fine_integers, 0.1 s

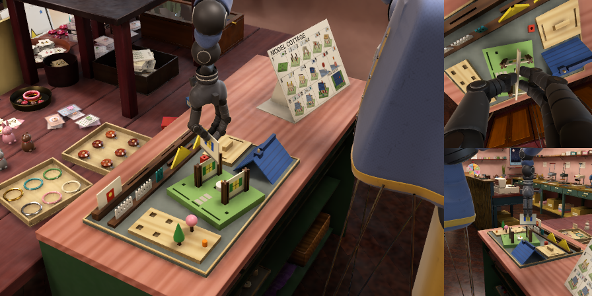R 586 5 204, -2 -2 -100, -63 -77 3, 0, tips 0 -11 175, 15 9 177, -15 9 178. Camera 95 1303 1107, 27 -78 -57, -94 -33 0
58603,506,20372,29316,-10447,-156,0,0,-1119,17541,1517,932,17735,-1517,907,17754

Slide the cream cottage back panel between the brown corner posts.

54635,-506,20280,29940,-8084,-345,0,0,695,16671,1517,-475,17029,-1517,-604,17045
